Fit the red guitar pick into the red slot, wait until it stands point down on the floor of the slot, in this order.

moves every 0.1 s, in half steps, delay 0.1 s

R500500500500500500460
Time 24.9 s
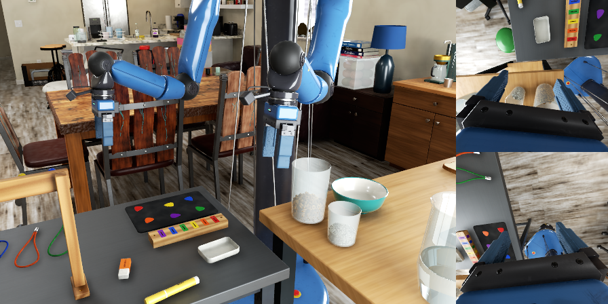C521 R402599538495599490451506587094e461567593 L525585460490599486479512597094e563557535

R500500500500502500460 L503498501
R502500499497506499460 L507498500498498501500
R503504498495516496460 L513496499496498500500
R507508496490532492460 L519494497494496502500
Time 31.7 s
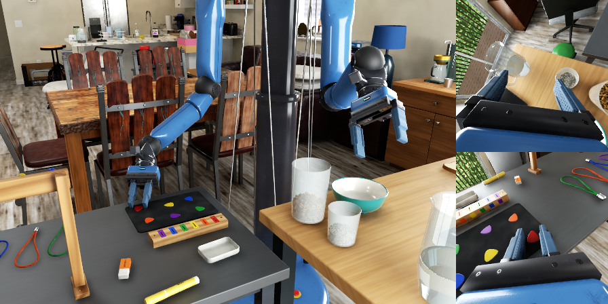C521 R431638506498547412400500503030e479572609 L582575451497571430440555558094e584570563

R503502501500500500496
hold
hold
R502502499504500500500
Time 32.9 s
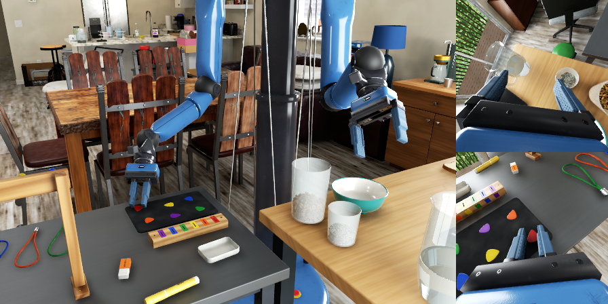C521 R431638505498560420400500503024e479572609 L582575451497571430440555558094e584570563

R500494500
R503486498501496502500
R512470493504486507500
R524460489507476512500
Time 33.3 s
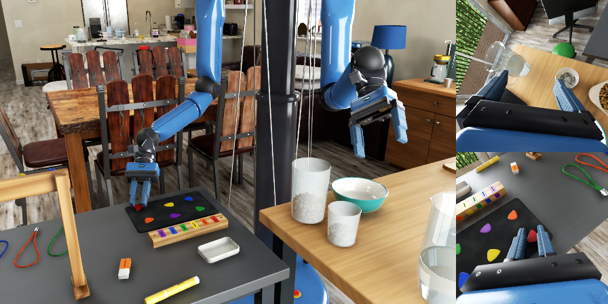C521 R432636505499561421400499500024e480572609 L581575451497571430440555558094e584570563

R538460485511464517500
R550464482514454522500
R554468480516448525500
R554474480514446526500
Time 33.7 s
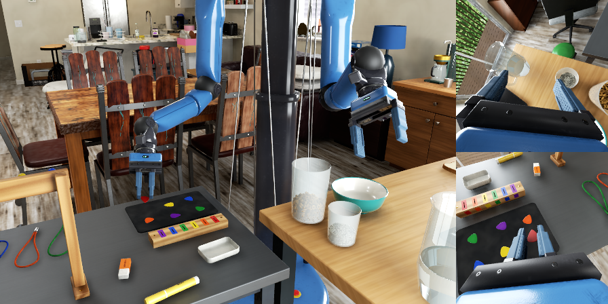C521 R439629502510567427404488476024e479572608 L582574451497571430440555558094e584570563

R554478480514448526500
R554484480516448525500
R555484479514448526500
R556486481514448526500
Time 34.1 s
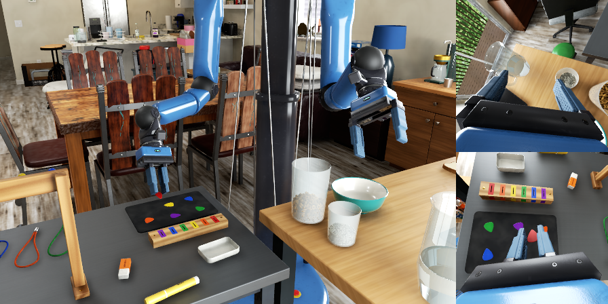C521 R453624497522580444429474434024e476571600 L582574451497571430440555558094e584570563

R556488484515448528500
R556490484515448528500
R556490484515450528500
R556492484517450530500
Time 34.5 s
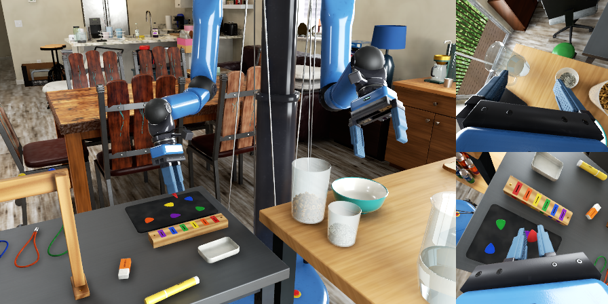C521 R465621493522590463467472410024e476569590 L582574451497571430440555558094e584570563

R558494482517452530500
R556494481515452531500
R553496483514454529500
R551496484514458529500
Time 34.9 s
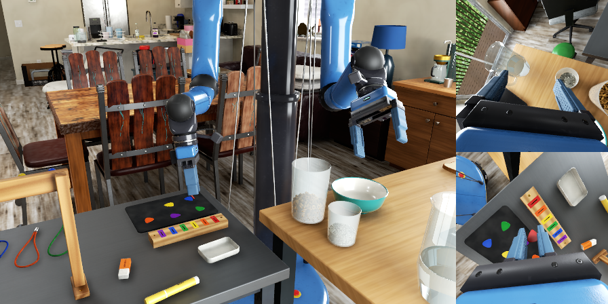C521 R477620489510598481508480402024e480566579 L582575451497571430440555558094e584570563

R547498484513464527500
R541502486512468523500
R534504490509474518500
R526504493507480515500
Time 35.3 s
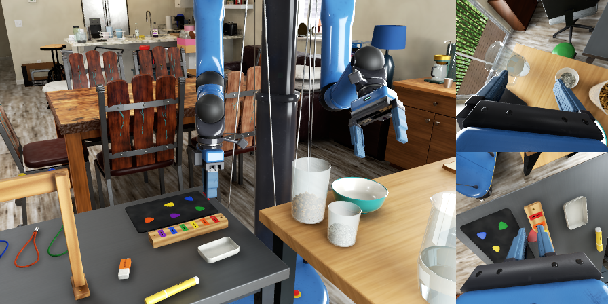C521 R487620486494599491537494407024e485562570 L582575451497571430440555558094e584570563

R517504494505486511500
R513504494503492508500
R506504498501496502500
R503504501500498500500
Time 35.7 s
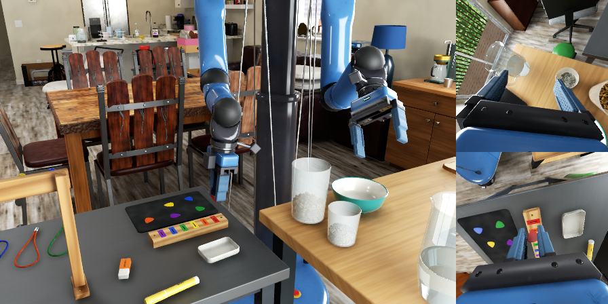C521 R491621485487599494545500411024e488560568 L582575451497571430440555558094e584570563

hold
hold
hold
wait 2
R500500500499500503500
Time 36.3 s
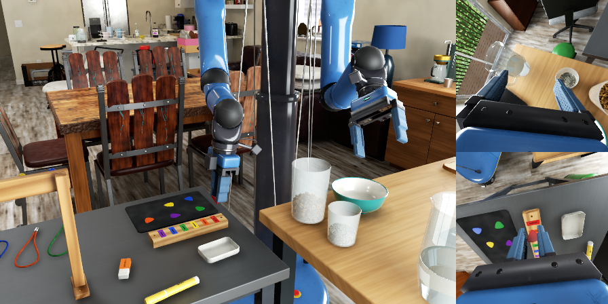C521 R491622485487599493546500411024e488560568 L582575451497571430440555558094e584570563

R500502500499502506500
R500504500495504515500
R499506498492504524500
R499514498487502532500
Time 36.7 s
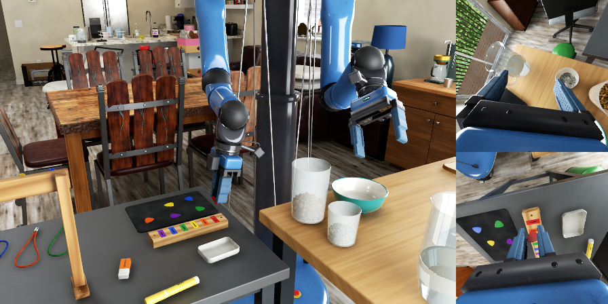C521 R491623484477597491544502410024e490560568 L581575451497571430440555558094e584570563

R499518498484500534500
R501522497482498531500
R499524498484496524500
R498524501489496516500
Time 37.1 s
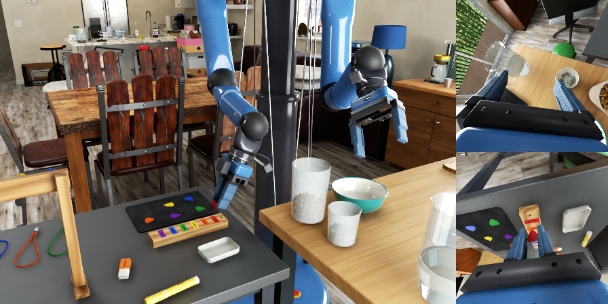C521 R491627484457588480544501410024e493561571 L582575451497571430440555558094e584570563

R500522500492496510500
R500518500
R500512500498500501500
R500506500498500501500
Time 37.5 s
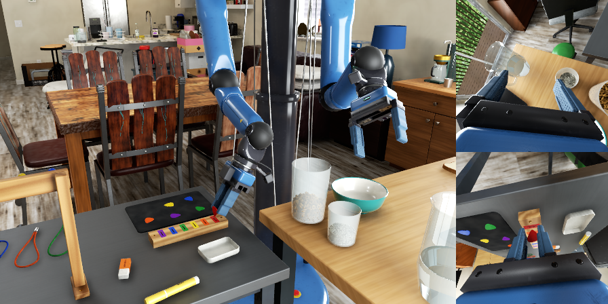C521 R491632484452584475546500411024e495561572 L582575451497571430440555558094e584570563

R500502500
hold
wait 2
R500502500
R500506500
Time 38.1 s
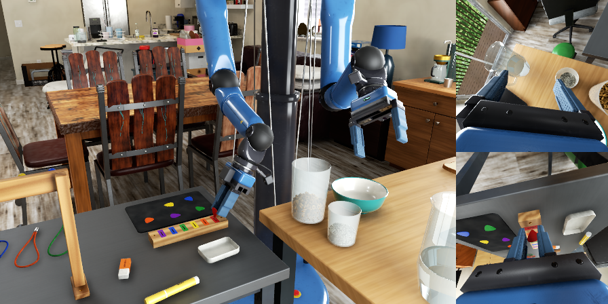C521 R491632484452584475546500411024e495561572 L582575451497571430440555558094e584570563

R500506500
R500504500
R500502500
R500502500
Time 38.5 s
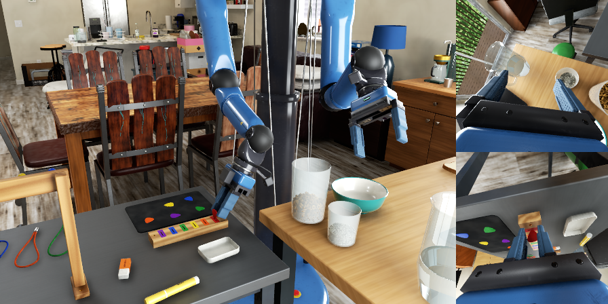C521 R491633484452584475546500411024e495561571 L582575451497571430440555558094e584570563

hold
hold
hold
R500502500
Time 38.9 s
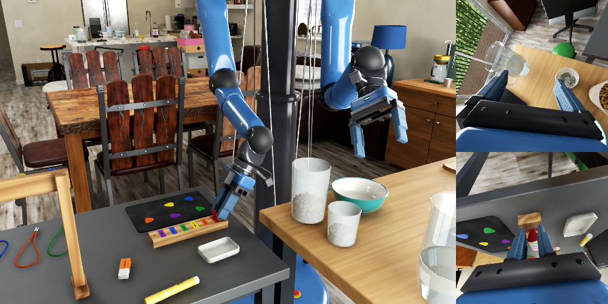C521 R491634484452584475546500411024e495561571 L582575451497571430440555558094e584570563

hold
R501502502504500495500
R501502502507500489500
R500504500508500486500
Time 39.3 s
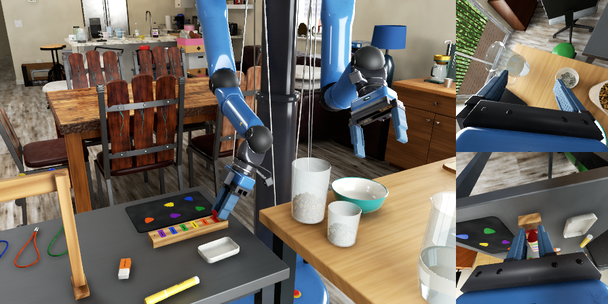C521 R491634484454585476546500411024e495561571 L582574451496571430440555558094e584570563

R498504501508500483500
R498502501508500483500
R500502500508500486500
R502500499505500490500
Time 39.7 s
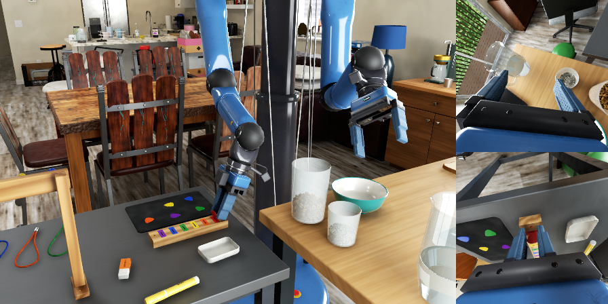C521 R491635484464592481546500411024e493561570 L582575451497571430440555558094e584570563

R500498500503500493511
hold
hold
hold
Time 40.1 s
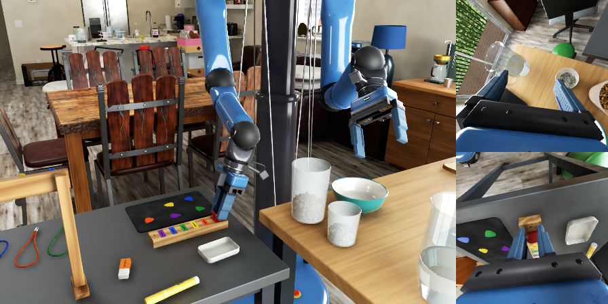C521 R491635484468593483546500411024e492561569 L582575451497571430440555558094e584570563

hold
hold
hold
hold
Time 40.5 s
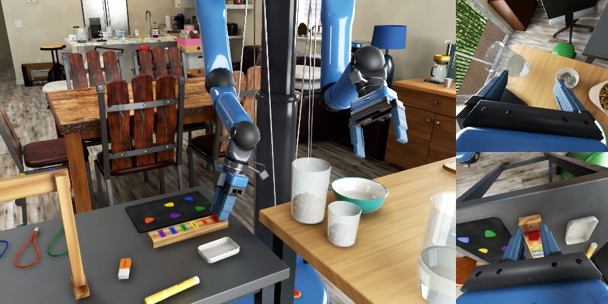C521 R491635484468593483546500411035e492561569 L582575451497571430440555558094e584570563

R500498500500500500521
R500492500
R501480502
R502468503
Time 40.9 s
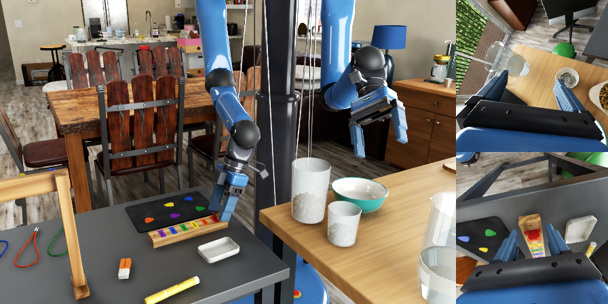C521 R491633484468593483546500411056e492561570 L582575451497571430440555558094e584570563

R507452503
R510442505
R511446507
R511456507
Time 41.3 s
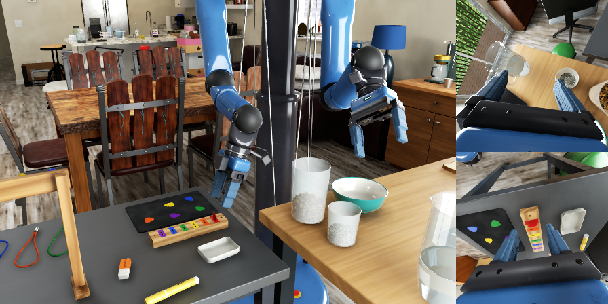C521 R493621485468593483546499411056e492562572 L582575451497571430440555558094e584570563

R508472505
R504486502
R503494501
hold
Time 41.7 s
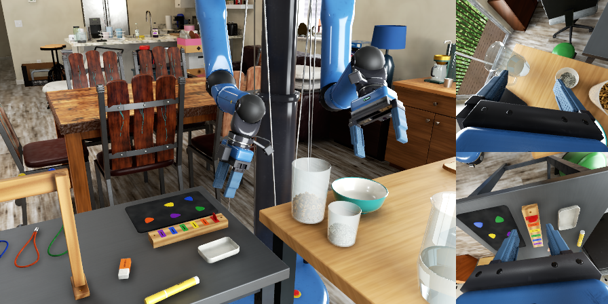C521 R494617486468593483546500411056e492562573 L582575451497571430440555558094e584570563

hold
hold
hold
hold
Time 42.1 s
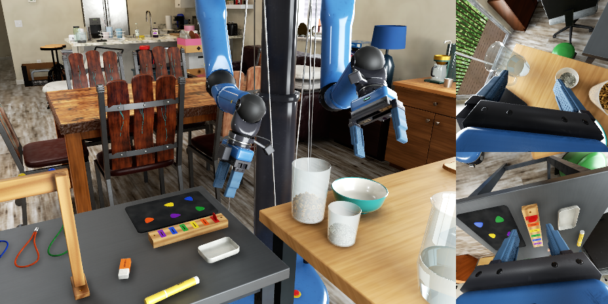C521 R494617486468593483546500411056e492562573 L582575451497571430440555558094e584570563

hold
hold
hold
hold
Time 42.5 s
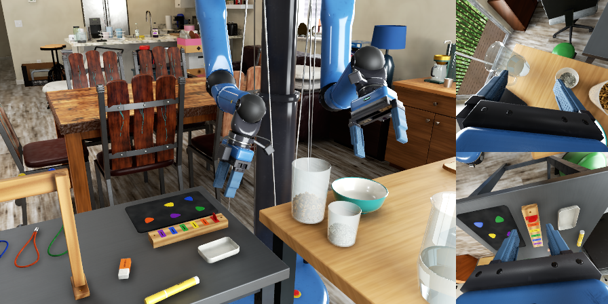C521 R494617486468593483546500411056e492562573 L582575451497571430440555558094e584570563

hold
hold
hold
hold
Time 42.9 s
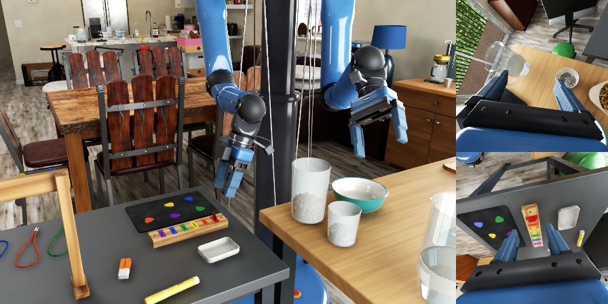C521 R494617486468593483546500411056e492562573 L582575451497571430440555558094e584570563

hold
hold
hold
hold
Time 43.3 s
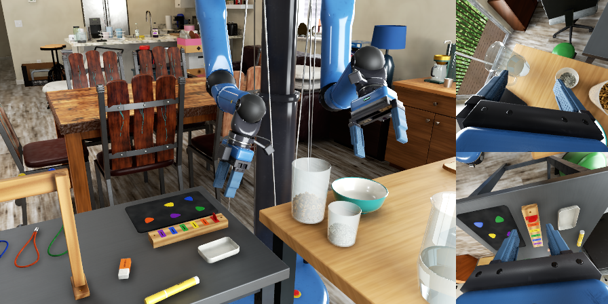C521 R494617486468593483546500411056e492562573 L582575451497571430440555558094e584570563

done
